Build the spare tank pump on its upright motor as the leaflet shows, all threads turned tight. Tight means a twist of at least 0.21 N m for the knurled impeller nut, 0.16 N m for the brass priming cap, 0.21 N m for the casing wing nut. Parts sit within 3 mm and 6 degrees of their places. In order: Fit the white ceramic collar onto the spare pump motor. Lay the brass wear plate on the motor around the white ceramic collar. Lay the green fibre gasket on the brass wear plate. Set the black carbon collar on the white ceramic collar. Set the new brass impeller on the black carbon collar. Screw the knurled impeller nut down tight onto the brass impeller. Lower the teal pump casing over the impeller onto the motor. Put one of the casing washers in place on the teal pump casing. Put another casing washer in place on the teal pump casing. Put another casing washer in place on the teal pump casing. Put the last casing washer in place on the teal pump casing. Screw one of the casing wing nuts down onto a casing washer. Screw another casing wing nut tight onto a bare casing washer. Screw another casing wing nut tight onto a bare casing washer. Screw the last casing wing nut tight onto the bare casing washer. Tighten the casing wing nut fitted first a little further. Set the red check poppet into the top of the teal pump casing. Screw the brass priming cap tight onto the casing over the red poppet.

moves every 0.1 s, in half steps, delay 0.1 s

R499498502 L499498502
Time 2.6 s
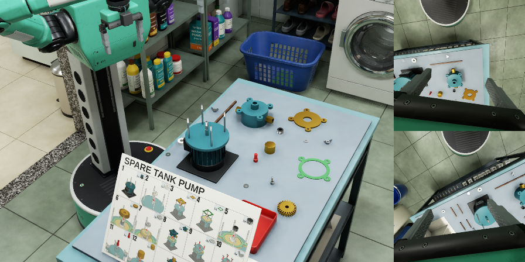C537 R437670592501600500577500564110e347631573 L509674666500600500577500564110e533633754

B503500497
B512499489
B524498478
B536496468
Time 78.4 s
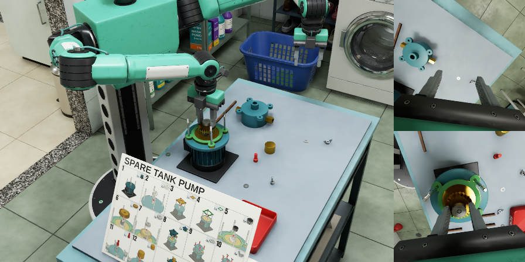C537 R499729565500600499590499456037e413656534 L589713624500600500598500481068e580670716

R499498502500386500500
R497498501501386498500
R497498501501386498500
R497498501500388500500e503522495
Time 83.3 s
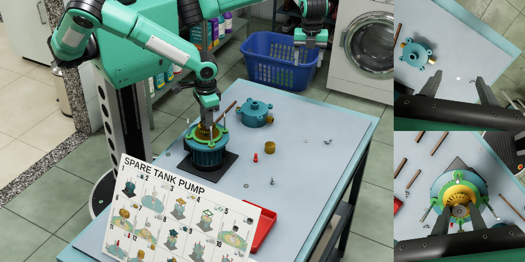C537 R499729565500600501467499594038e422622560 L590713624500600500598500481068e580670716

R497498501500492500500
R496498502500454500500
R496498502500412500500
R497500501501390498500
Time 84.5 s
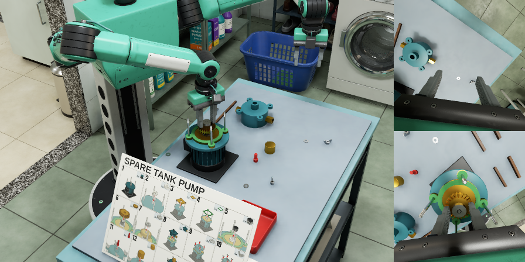C537 R499729565499600500419499442038e416640543 L590713624500600500598500481068e580670716

R497498501502386501500
R497498501500388500500
R497498501501388498500
R497500501501386498500e497530486
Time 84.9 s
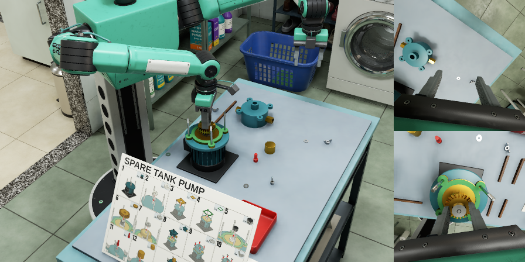C537 R499729565499600499488499401038e415647539 L590713624500600500598500481068e580670716

R497498501500386500500
R498498503500386500500
R498498503500386500500
R497500501503388499500e498528489
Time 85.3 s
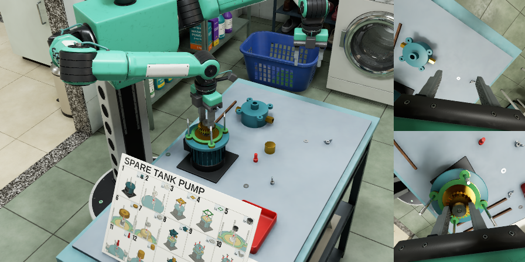C537 R499729566500600499565499424038e414653536 L590713624500600500598500481068e580670716

R496500499503388499500
R497498501500386500500
R497498501500386500500
R497498501500386500500e502522494
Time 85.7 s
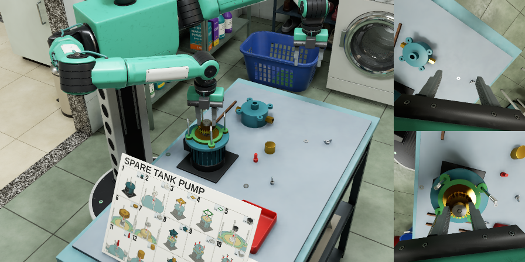C537 R499729565500600499600500495038e413659533 L589713624500600500598500481068e580670716

R497498501500386500500
R496498502500386500500
R497500501503388499500
R497500501502388501500e505522496
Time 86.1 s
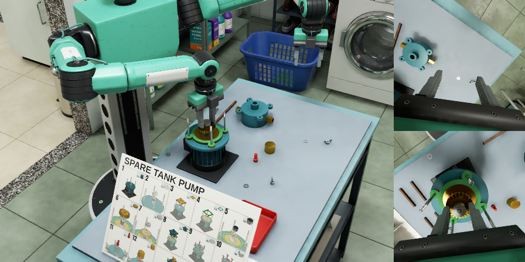C537 R499729565501600500578500563038e413663532 L590713624500600500598500481068e580670716

R497498501500394500500
R497498501500432500500
R497500501500474500500
hold
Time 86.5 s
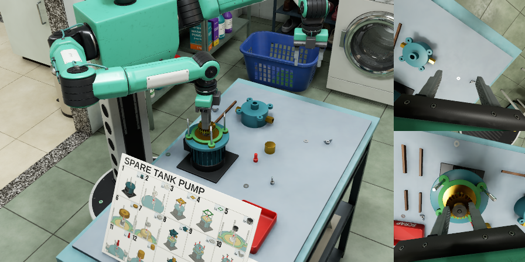C537 R499729565500600501520499598038e413667531 L590713624500600500598500481068e580670716

R496498502500500500480
hold
R497496501
hold
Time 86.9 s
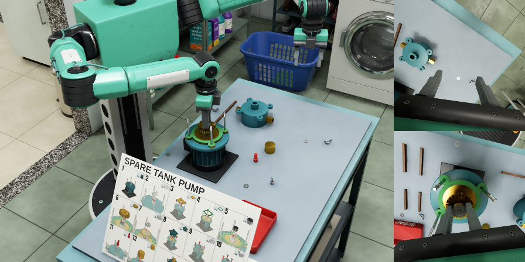C537 R499729565500600501518499598026e413667531 L590713624500600500598500481068e580670716

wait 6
R499496502498546499500
R499496502498592499500e499480504
R497496501498610499500
R497496501498612499500
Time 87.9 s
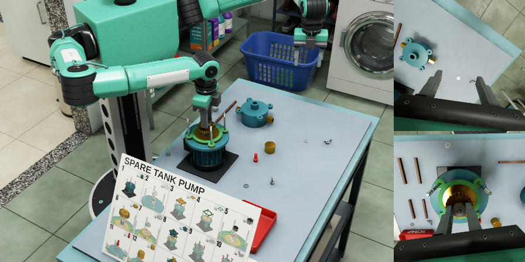C537 R499729565500600501548499588026e413665532 L589713624500600500598500481068e580670716

R497496501498614499500
R497496501498612499500e504476508
R497496501498612499500
R497496501500614500500
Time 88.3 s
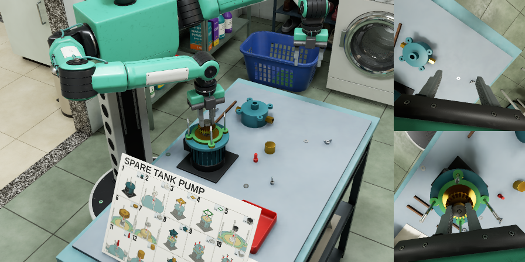C537 R499729565501600500597499525026e413661533 L590713624500600500598500481068e580670716

R497496501500614500500e508478510
R497496501500612500500
R497496501497612501500
R497496501497612501500e508472513
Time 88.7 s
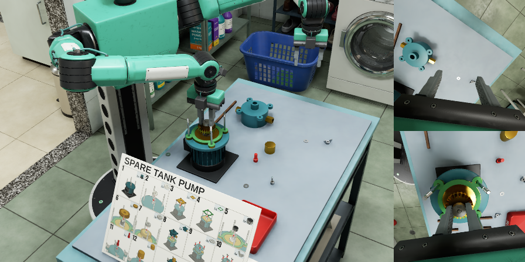C537 R499729565501600500585500447026e413656534 L589713624500600500598500481068e580670716

R497496501500614500500
R497496501500614500500e507470515
R497496501498614499500
R497496501497612501500
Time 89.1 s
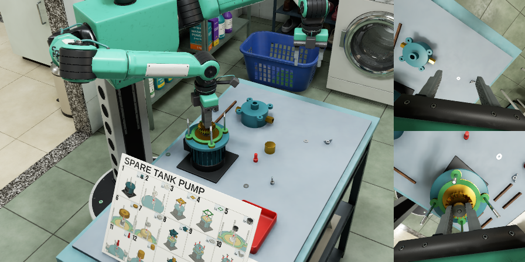C537 R499729565500600500519500402026e414650537 L589713624500600500598500481068e580670716

R497496501499612502500
R497496501498612499500e510468521
R497496501498614499500
R497496501497614501500
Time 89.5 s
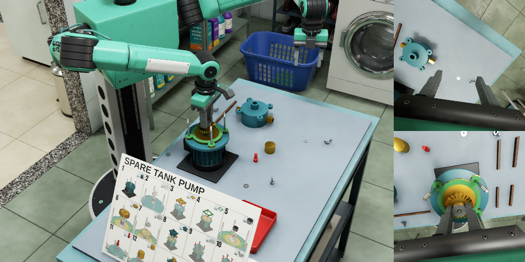C537 R499729565499600500441500419026e415644540 L590713624500600500598500481068e580670716

R497496501499612502500e513466526
R497496501499612502500
R497496501499612502500
R497496501499614502500
